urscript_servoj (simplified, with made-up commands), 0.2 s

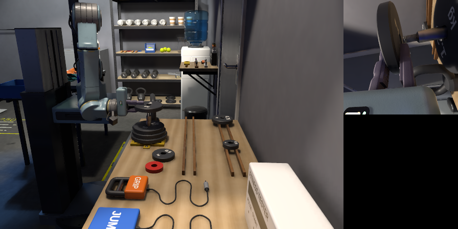R joints 68 50 -4 130 73 113 53, 375 -350 126, 100 1 -1, -1 0 -100, 16. Torso joints 511. Base. Camera 560 -1329 424, -7 95 -31, 100 7 -1
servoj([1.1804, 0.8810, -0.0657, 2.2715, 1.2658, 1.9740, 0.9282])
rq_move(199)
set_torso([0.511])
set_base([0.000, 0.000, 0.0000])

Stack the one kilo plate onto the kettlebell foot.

servoj([1.1994, 0.9337, -0.0436, 2.2601, 1.2591, 1.9949, 0.8729])
rq_move(255)
